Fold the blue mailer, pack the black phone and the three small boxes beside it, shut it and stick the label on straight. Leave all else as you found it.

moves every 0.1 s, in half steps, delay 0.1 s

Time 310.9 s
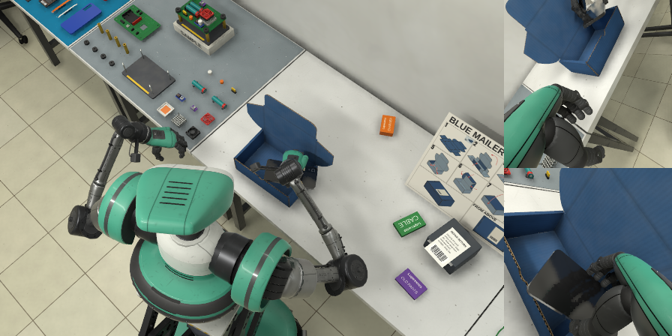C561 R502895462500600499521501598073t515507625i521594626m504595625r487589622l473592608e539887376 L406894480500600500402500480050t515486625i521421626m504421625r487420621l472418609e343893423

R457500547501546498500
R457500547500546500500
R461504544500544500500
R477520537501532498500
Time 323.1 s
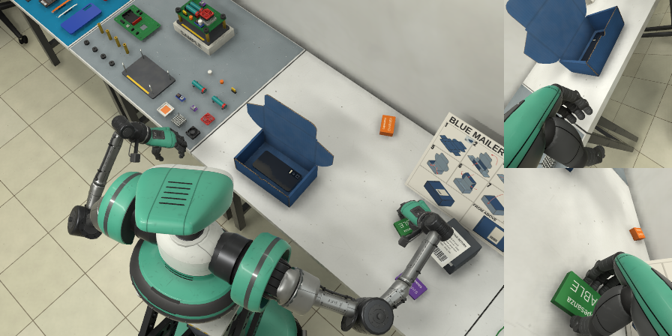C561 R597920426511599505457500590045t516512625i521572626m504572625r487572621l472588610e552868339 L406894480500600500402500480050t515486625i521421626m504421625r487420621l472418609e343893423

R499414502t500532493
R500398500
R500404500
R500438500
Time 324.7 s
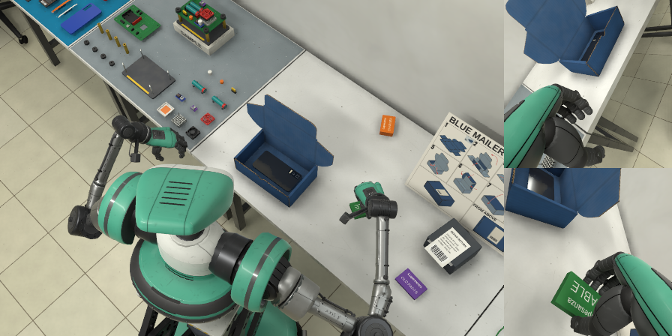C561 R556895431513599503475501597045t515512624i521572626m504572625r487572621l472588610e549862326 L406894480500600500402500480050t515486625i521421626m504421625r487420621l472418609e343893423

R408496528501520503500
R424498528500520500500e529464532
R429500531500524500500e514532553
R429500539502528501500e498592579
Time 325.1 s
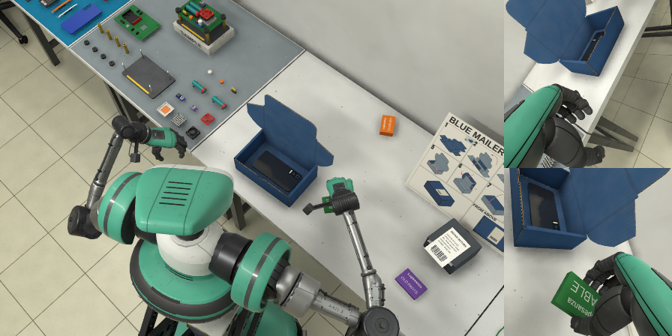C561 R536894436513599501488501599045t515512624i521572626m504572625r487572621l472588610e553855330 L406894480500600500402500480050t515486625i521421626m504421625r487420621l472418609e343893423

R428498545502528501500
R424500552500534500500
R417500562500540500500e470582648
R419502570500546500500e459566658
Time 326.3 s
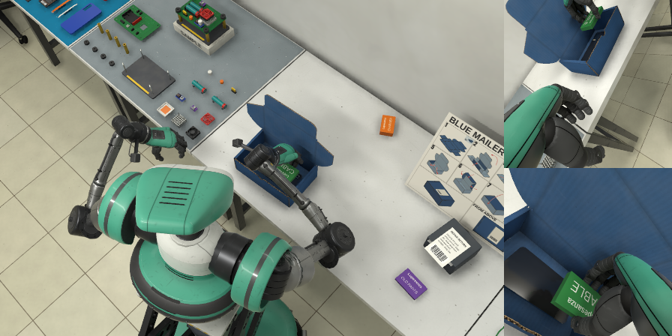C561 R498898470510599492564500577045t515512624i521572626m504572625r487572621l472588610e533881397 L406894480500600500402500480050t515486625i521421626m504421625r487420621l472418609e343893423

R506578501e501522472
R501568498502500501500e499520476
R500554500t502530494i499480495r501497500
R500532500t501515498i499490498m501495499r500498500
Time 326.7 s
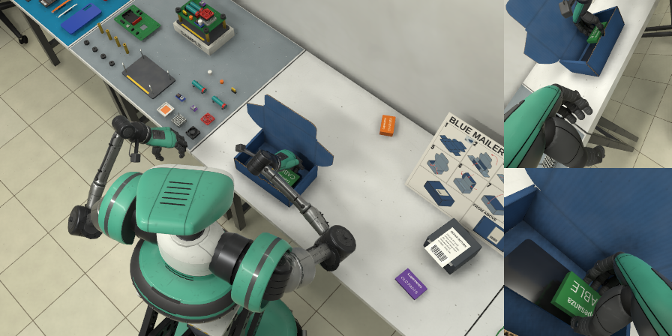C561 R499913471509599491565500576045t515512624i521572626m504572625r487572621l472588610e533884393 L406894480500600500402500480050t515486625i521421626m504421625r487420621l472418609e343893423

R500514500t500499500i500501500m500500501r499500500l500501500
R501502498m500501500r500501500
Rt500499500i501502500m500502500r500502500l500502499
Rt500499500i500502500m500503499r500503500l500503499
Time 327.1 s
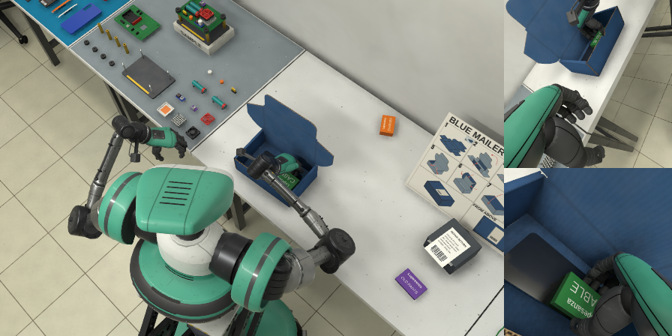C561 R499917471509599492565500576049t515509624i521573626m504573626r487572621l472589609e533885392 L406894480500600500402500480050t515486625i521421626m504421625r487420621l472418609e343893423

Rt500498500i500503500m500504500r500504500l500504499
Rt500494500i500513500m500511500r500512500l500508497
Rt500496500i500515499r500511500
Rt500499500i500514499
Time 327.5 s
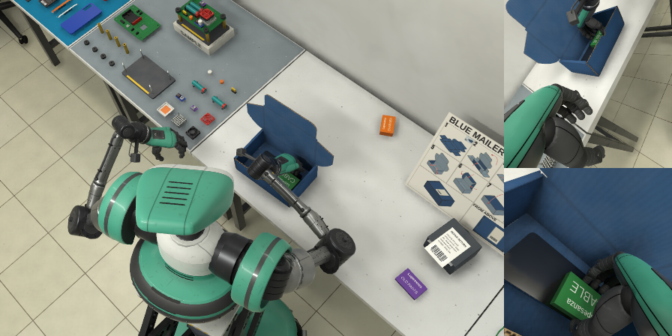C561 R499917471509599492565500576056t515506624i521578626m504578625r487577622l472593608e533885392 L406894480500600500402500480050t515486625i521421626m504421625r487420621l472418609e343893423

Rt500503500i500504500l500501500
Ri500498500l500498501
Rt500503500i500496500r501501500l500497501
Ri500497500l500496502
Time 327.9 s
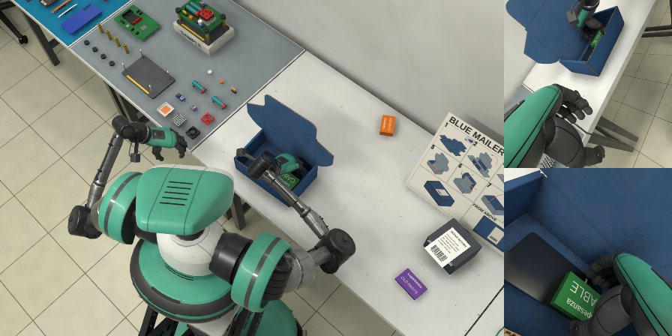C561 R500917471509599492565500576066t515506624i521589625m504585625r487585621l472597606e533885392 L406894480500600500402500480050t515486625i521421626m504421625r487420621l472418609e343893423

Rl500496501
Rl500496501
Rl500496501
Rl500497501
hold
R498498499
hold
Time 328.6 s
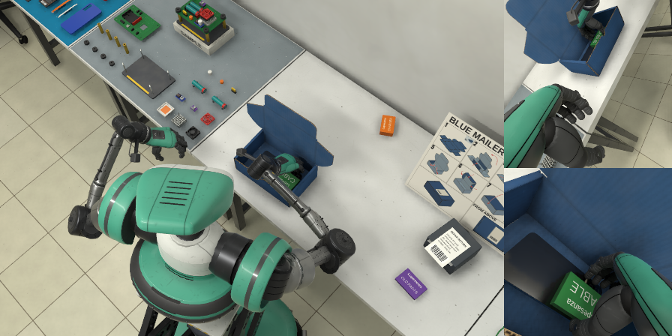C561 R500917471509599492565500576063t515508624i521586625m504585625r488586621l472588609e533885392 L406894480500600500402500480050t515486625i521421626m504421625r487420621l472418609e343893423

R500498500
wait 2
R500478500
R500456500
R498432499
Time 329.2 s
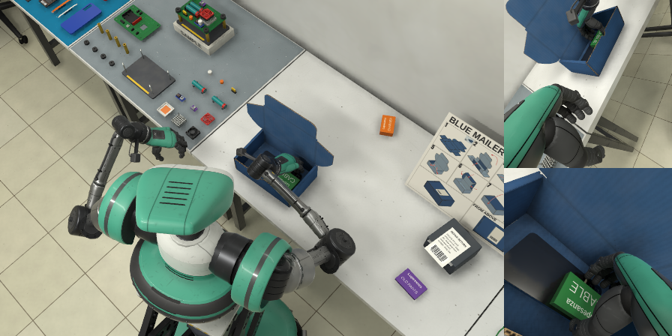C561 R499916471509599492566500576063t515508624i521586625m504585625r488586621l472588609e533885392 L406894480500600500402500480050t515486625i521421626m504421625r487420621l472418609e343893423

R498424496
R491418492e504470528
R487424483500496500500e531438526
R508450465501482503500e560436483
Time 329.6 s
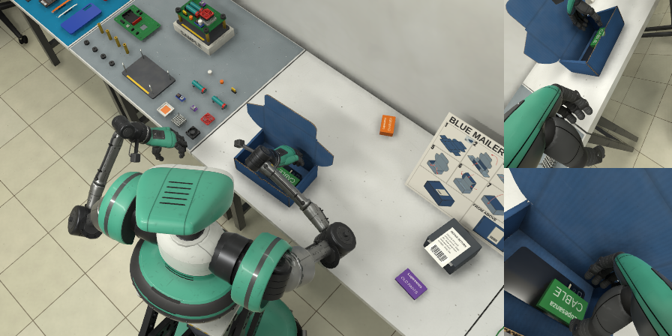C561 R499901471509599492566500576063t515508624i521586625m504585625r488586621l472588609e534881396 L406894480500600500402500480050t515486625i521421626m504421625r487420621l472418609e343893423

R534478448501466506500e576460427
R549496439503456511500e573480385
R552498438503454511500
R551496440503454511500
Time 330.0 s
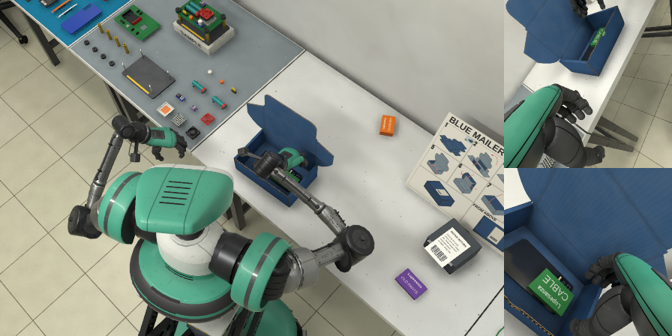C561 R503895462507600495549501587063t515508624i521586625m504585625r488586621l472588609e547872386 L406894480500600500402500480050t515486625i521421626m504421625r487420621l472418609e343893423

R549496439504454509500
R552496431504454509500
R555496421502456508500
R561494408501456506500
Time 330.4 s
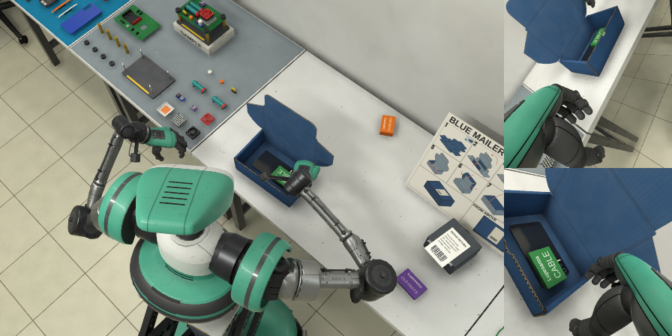C561 R513894450502600499519501598063t515508624i521586625m504585625r488586621l472588609e557863358 L406894480500600500402500480050t515486625i521421626m504421625r487420621l472418609e343893423

R565494399501456503500
R566492393501458503500
R563492393499460502500e429348386
R566490397499462502500e425396409
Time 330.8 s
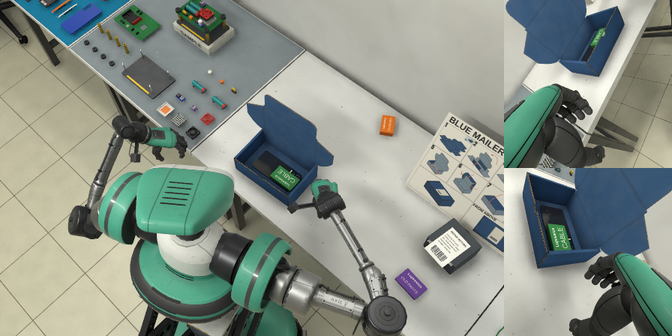C561 R526893430501600500488501599063t515508624i521586625m504585625r488586621l472588609e553834326 L406894480500600500402500480050t515486625i521421626m504421625r487420621l472418609e343893423

R565492402501462503500e428446425
R548492429501472503500
R524498465
R507500493499496502500
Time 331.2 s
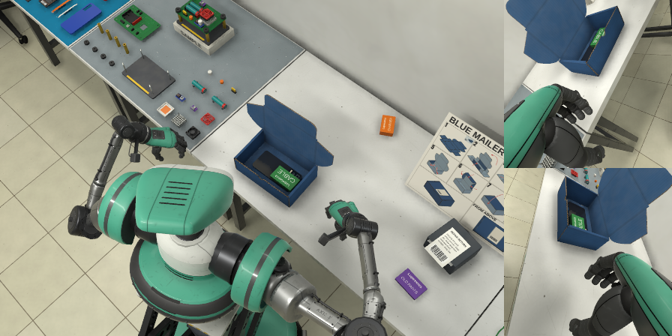C561 R537891412501600500464500593063t515508624i521586625m504585625r488586621l472588609e540819311 L406894480500600500402500480050t515486625i521421626m504421625r487420621l472418609e343893423

hold
hold
B500500502
B500499514
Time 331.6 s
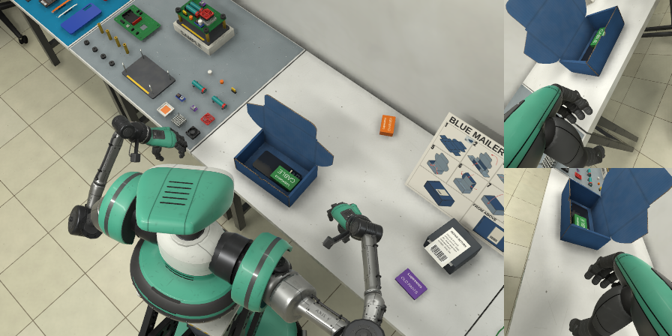C561 R538892411500600500463500593063t515508624i521586625m504585625r488586621l472588609e540819310 L406894480500600500402500480050t515486625i521421626m504421625r487420621l472418609e343893423

B499499532
B499499549
B498499559
R497498501 B498499563
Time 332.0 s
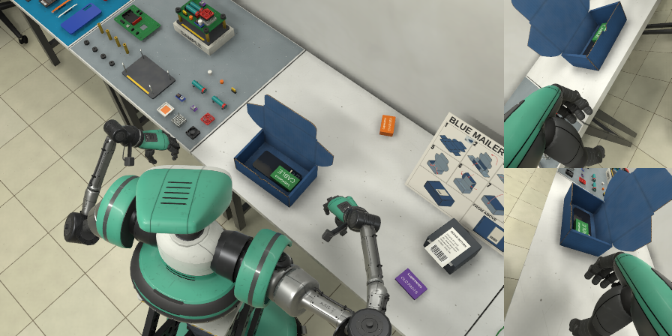C561 R535892419500600500456500590063t515508624i521586625m504585625r488586621l472588609e544819318 L398894477500600500404500472050t515486625i521421626m504421625r487420621l472418609e339893416

B498499558
B499499544
B499499524
hold
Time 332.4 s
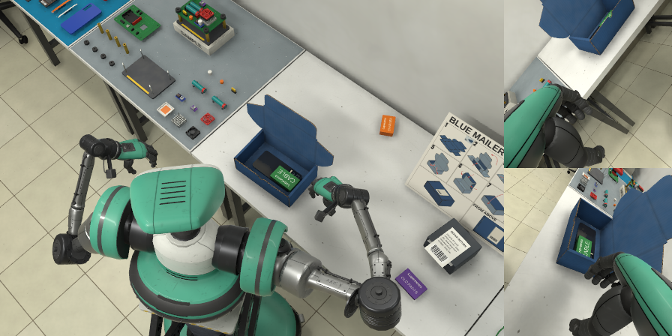C561 R527891433500600500442500582063t515508624i521586625m504585625r488586621l472588609e552820335 L382894470500600500409500457050t515486625i521421626m504421625r487420621l472418609e334893400

hold
hold
hold
R500498500 L500498500
Re495506497 Le498508508
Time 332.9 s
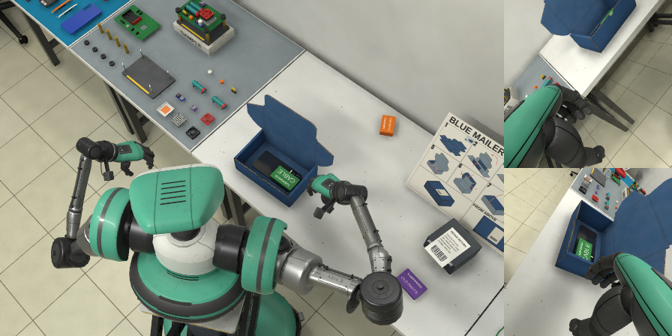C561 R526891434500600500441500581063t515508624i521586625m504585625r488586621l472588609e552820337 L381894469500600500410500456050t515486625i521421626m504421625r487420621l472418609e334893398

R500496500e491514495 Le496516514
Re490522494 L500498500e495524523
Re486526492 Le494528529
Re485532491 Le492530532
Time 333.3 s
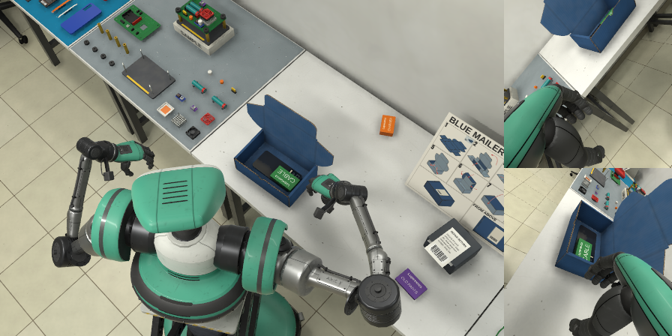C561 R526891434500600500441500581063t515508624i521586625m504585625r488586621l472588609e551822336 L381894469500600500410500456050t515486625i521421626m504421625r487420621l472418609e333896401

Re484536492 Le490532536
Re484538492 L498498499e490532536
Re485538493 Le490530536
R500500500e486536496 L500502500e491526534
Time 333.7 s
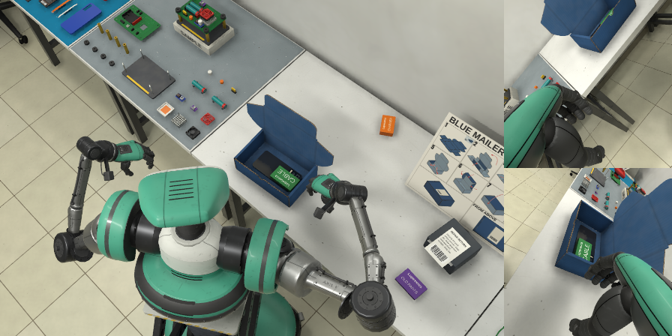C561 R526891434500600500441500581063t515508624i521586625m504585625r488586621l472588609e548828334 L381894469500600500410500456050t515486625i521421626m504421625r487420621l472418609e331902407

Re489530498 Le491520530
Re494524499 Le494514522
R500500500 L500500500
hold
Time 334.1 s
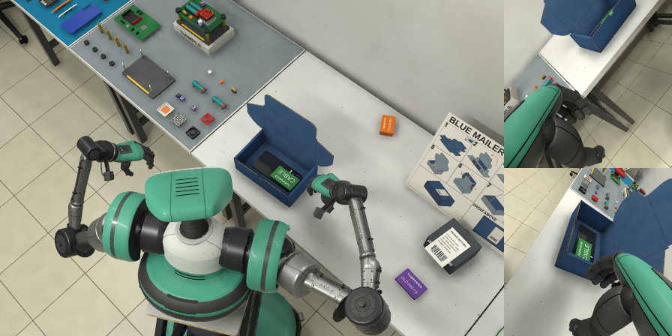C561 R526891434500600500441500581063t515508624i521586625m504585625r488586621l472588609e545835334 L381894469500600500410500456050t515486625i521421626m504421625r487420621l472418609e330907413

hold
hold
hold
hold
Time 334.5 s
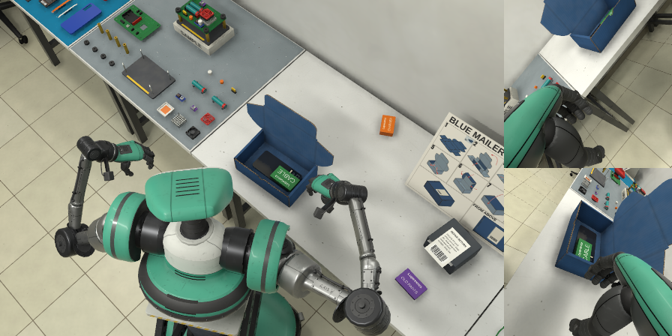C561 R526891434500600500441500581063t515508624i521586625m504585625r488586621l472588609e546835334 L381894469500600500410500456050t515486625i521421626m504421625r487420621l472418609e330907413

R533508497510500483500t500496500i500504500m500504500r500504500l501501500
R566514496522502469500t500490500i500509500m500510500r500510500l501505498
R582516504524504465500t500488500i500511500m500512500r500511500l500508497 L499500497
R583514518518506474500r500508500l499508497
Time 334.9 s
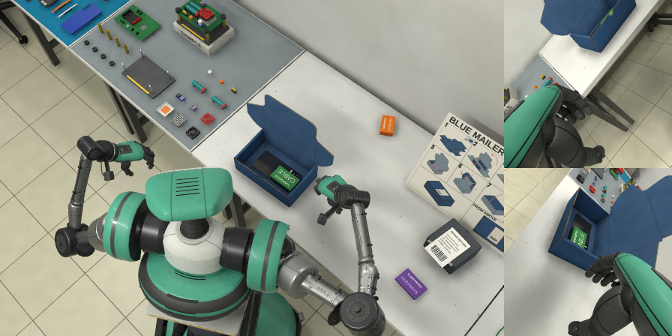C561 R535893435513599509442500582075t515502625i521592625m504592626r488593622l473591608e542835330 L381894469500600500410500456050t515486625i521421626m504421625r487420621l472418609e330907413

R592510545510510483500l499506498
R602506567504512493500
R607502582501514498500
R605502586500516500500
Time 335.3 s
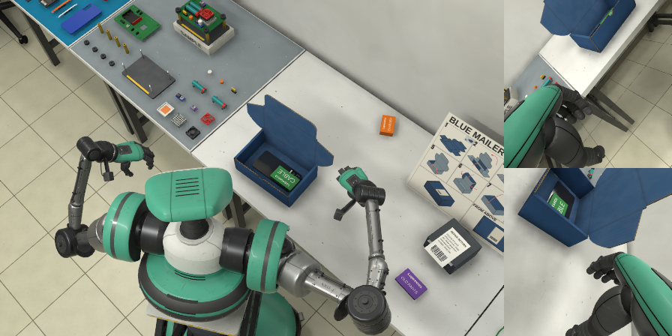C561 R554895445523596514448500585087t515495624i521597625m504598625r488598622l472599605e547836335 L381894469500600500410500456050t515486625i521421626m504421625r487420621l472418609e330907413

R592500594501522498500
R574502604499530497500
R558502620499538497500
R548504628501542498500
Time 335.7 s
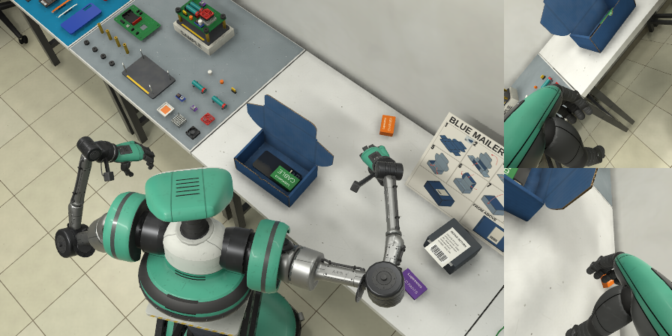C561 R571895464525596509462501593087t515495624i521597625m504598625r488598622l472598605e559845353 L381894469500600500410500456050t515486625i521421626m504421625r487420621l472418609e330907413

R544504630503544499500
R543504632501546498500
R540502633501546498500
R538502634502546497500
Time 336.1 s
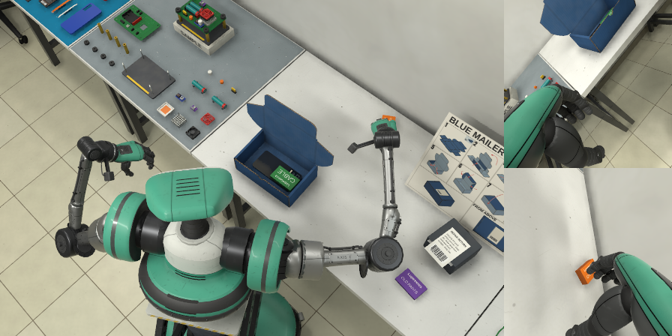C561 R581896490526597501492501600087t515495624i521597625m504598625r488598622l472598605e564870381 L381894469500600500410500456050t515486625i521421626m504421625r487420621l472418609e330907413

R540500633502546497500
R539508627500542496500
R533546595500528496500
R525584555
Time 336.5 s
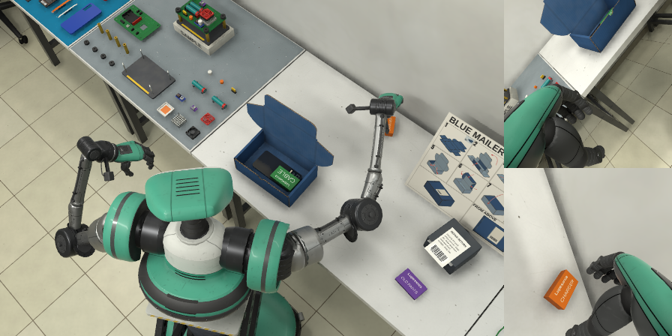C561 R588898515525596493521501598087t515495624i521597625m504598625r488598622l472598605e553874414 L381894469500600500410500456050t515486625i521421626m504421625r487420621l472418609e330907413

R518572520
hold
hold
R497498501
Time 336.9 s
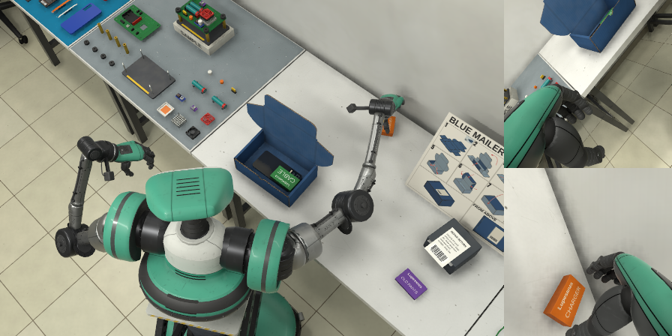C561 R591909520527596493523501597087t515495624i521597625m504598625r488598622l472598605e548876421 L381894469500600500410500456050t515486625i521421626m504421625r487420621l472418609e330907413

hold
R500516500500502500500
R501538498
R501554498
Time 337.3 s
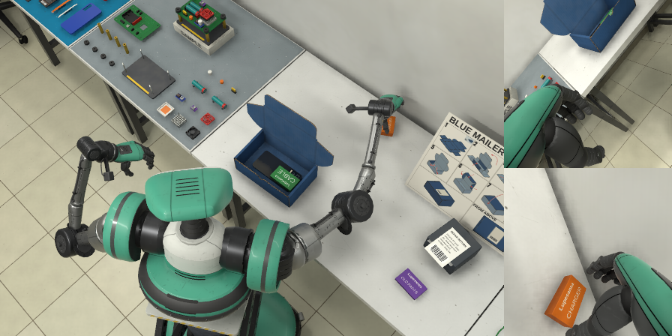C561 R591911520527596493524500597087t515495624i521597625m504598625r488598622l472598605e548876421 L381894469500600500410500456050t515486625i521421626m504421625r487420621l472418609e330907413

R502552501e501516494
R500538500
R501518498
hold
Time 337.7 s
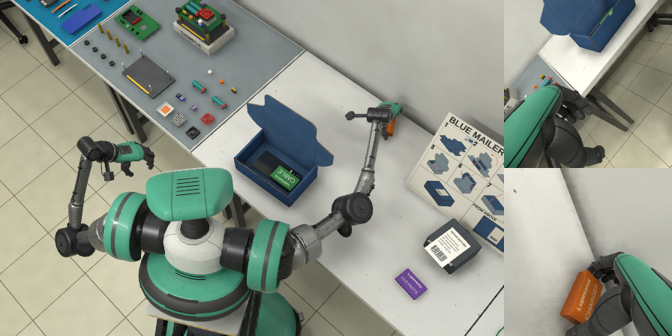C561 R591920520527596493524500597087t515495624i521597625m504598625r488598622l472598605e548880420 L381894469500600500410500456050t515486625i521421626m504421625r487420621l472418609e330907414

hold
Rt500505500i500494500m500495500r500495500l500496502
hold
Rm500495500r500495500l500496502
Rt500504500i500493501m500495500r500495500l501496502
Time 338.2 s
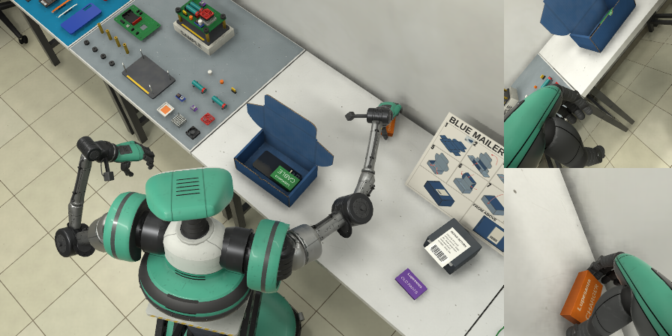C561 R591920520527596493524500597081t515499625i521595625m504594625r488594622l472596607e548880420 L381894469500600500410500456050t515486625i521421626m504421625r487420621l472418609e330907414

Rt500504500i500493501m500495500r500495500l501496502
Rt500504500m500495500r500495500l500496501
Rt500504500m500495500r500495500l500494501
Rt500499500m500495500r500495500l500496500
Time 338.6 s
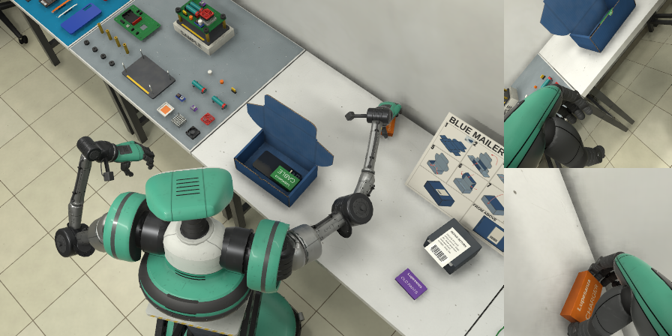C561 R591920520527596494524500597072t515503625i520591626m504589625r488589622l473590609e548880420 L381894469500600500410500456050t515486625i521421626m504421625r487420621l472418609e330907414

Rm500501500r499500500
Rm500501500l499502499
Rt500506500i501499500m500499499r500499500l499503498
Rt501519500i500492500m500494499l499503498
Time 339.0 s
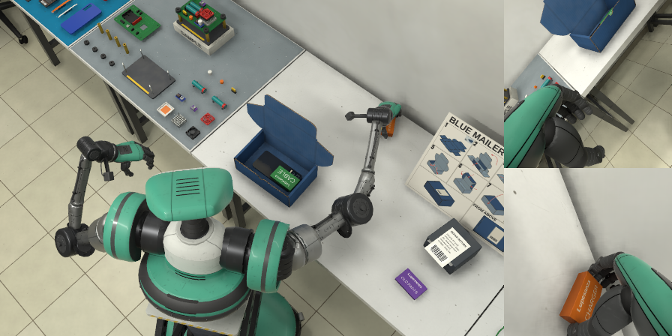C561 R591920520527596494524500597073t515502624i520590626m504588626r487587622l474582611e548880420 L381894469500600500410500456050t515486625i521421626m504421625r487420621l472418609e330907414

Rt501531498i500486500m500491499r500496500l499503498
Rt501532497i500483500m500489499r500495500l499504498
Rt501532495i500483499m500486498l499503498
Rr501494500l499502498
Rt500531495
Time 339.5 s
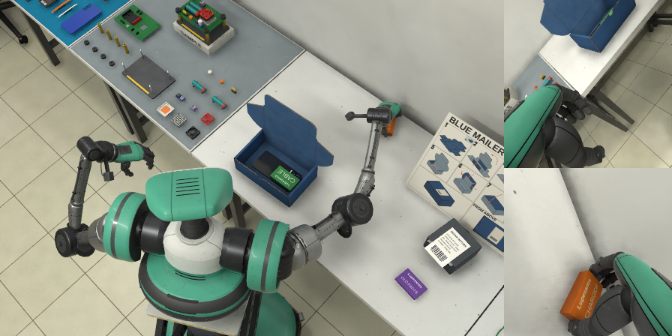C561 R591920520527596494524500597066t516507625i520588626m504588625r487587622l474582611e548880420 L381894469500600500410500456050t515486625i521421626m504421625r487420621l472418609e330907414

hold
hold
hold
R500484500
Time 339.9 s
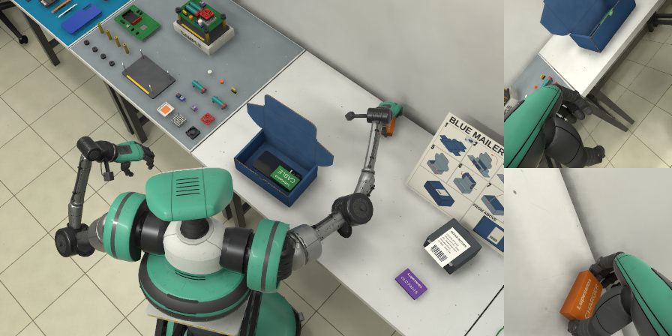C561 R591920520527596494524500597066t516506625i520588625m503587625r487587622l473584609e548880420 L381894469500600500410500456050t515486625i521421626m504421625r487420621l472418609e330907414

R500464500
R500434500
R500416500
R500406500t498532496
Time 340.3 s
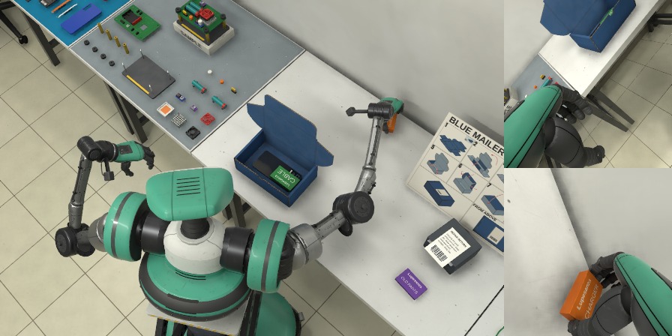C561 R591912520527596493524500597066t516506625i520587625m503587625r487587622l473584609e548878420 L381894469500600500410500456050t515486625i521421626m504421625r487420621l472418609e330907414

R499414502
R500444500
hold
hold
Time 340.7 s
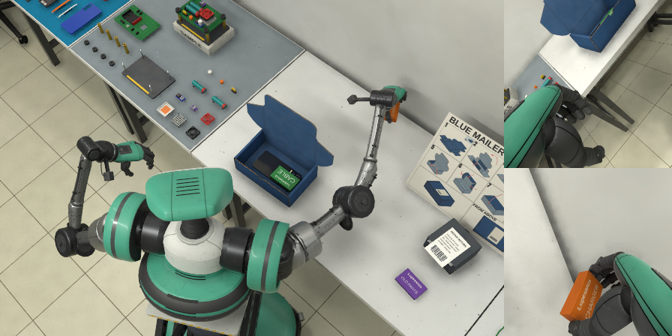C561 R591897520527596493524500597066t515506625i520587625m503587625r487587622l473584609e548871423 L381894469500600500410500456050t515486625i521421626m504421625r487420621l472418609e329907414

hold
R483496455501494506500i500486500m501488499
R468494407502486513500
R460492370501482517500e566526358
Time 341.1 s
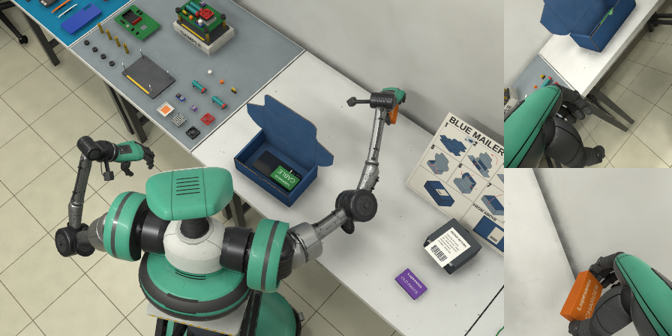C561 R589897515525597494522500598066t515506625i521587626m504587625r487587622l473584609e550873420 L381894469500600500410500456050t515486625i521421626m504421625r487420621l472418609e330907414

R458492366500480519500e554502350
R455494364500480519500
R453494366500478519500
R454492368500478519500
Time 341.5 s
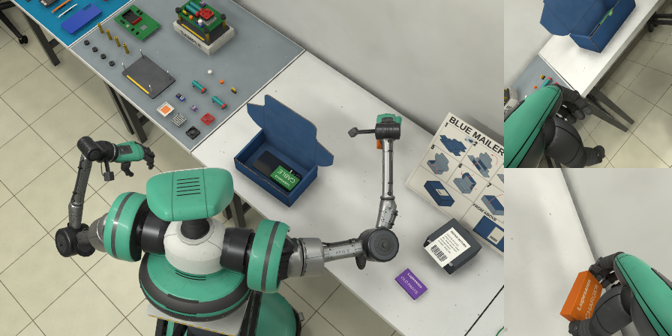C561 R581896489515599498508500600066t515506625i521587626m504587626r487587622l473584609e562874390 L381894469500600500410500456050t515486625i521421626m504421625r487420621l472418609e330907414

R455490374500480519500
R451490378498482518500e470348366
R442490380499482516500e449370384
R426494387501486514500t501532495
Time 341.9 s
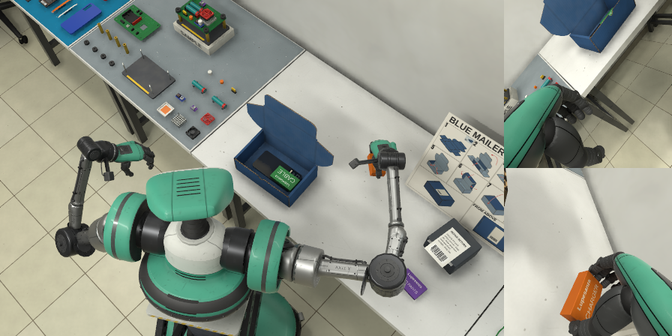C561 R571895464505600500494501600066t515506625i521587626m504587626r487587622l473584609e562850360 L381894469500600500410500456050t515486625i521421626m504421625r487420621l472418609e330907414

R407498398499490509500
R393498411500492504500
R388498415499494502500
R395498426498488503500
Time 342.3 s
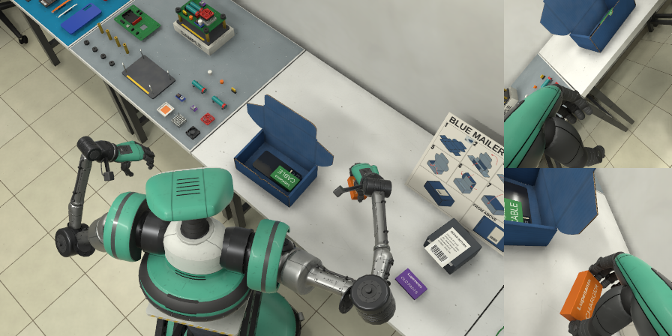C561 R552894444501600501486499599066t515506624i521587626m504587626r487587622l473584609e549834340 L381894469500600500410500456050t515486625i521421626m504421625r487420621l472418609e330907414

R408496443498478503500
R426494468499464502500
R440492487499454502500
R447492498499448502500
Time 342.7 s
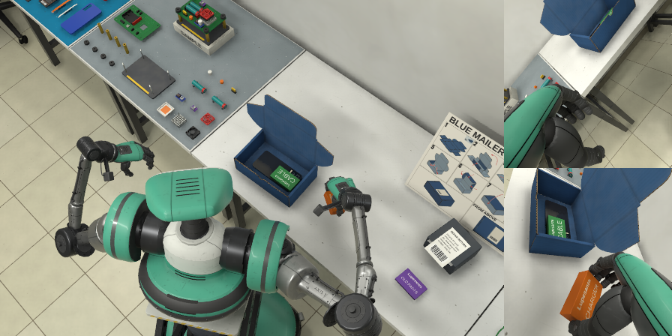C561 R535893434501600500469500595066t515506624i521587626m504587626r487587622l473584609e540833329 L381894469500600500410500456050t515486625i521421626m504421625r487420621l472418609e330907414

R451490500499448502500
R462492500499460502500
hold
R496498500
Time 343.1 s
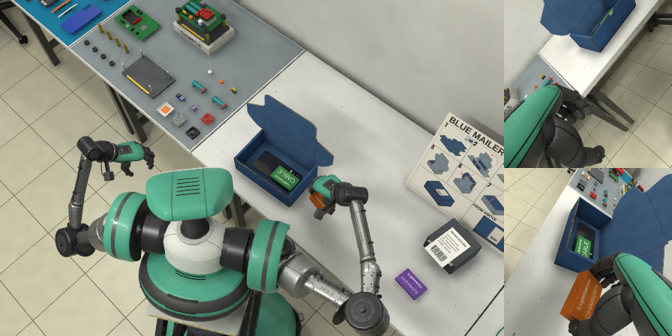C561 R527892434500600500442500581066t515506624i521587626m504587626r487587622l473584609e546839332 L381894469500600500410500456050t515486625i521421626m504421625r487420621l472418609e330907414

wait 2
R500500500
R500502500 L500502500
Re505484503 Le503492488
Re508474502 Le505484477
